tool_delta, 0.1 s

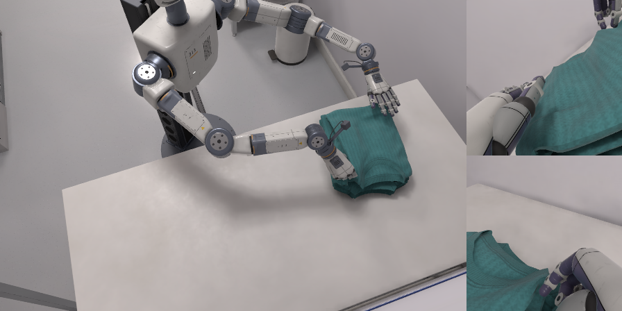R 382 1232 579, 45 86 22, 44 0 -90, 15, tips 15 25 124, 16 68 125, 6 43 74, -10 40 66, -21 39 59. L 529 1258 866, 13 89 -43, -26 45 85, 28, tips 55 -104 74, 26 -141 100, 4 -153 102, -18 -145 98, -40 -123 85. Base. Camera 1333, -3 89 46, 100 4 0

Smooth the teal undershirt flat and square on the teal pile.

R501503511500500500500t500500500i500500500m500500500r500500500l500500500 L500500500t500500500i501497496m500500500r500499499l500501500 B500500500
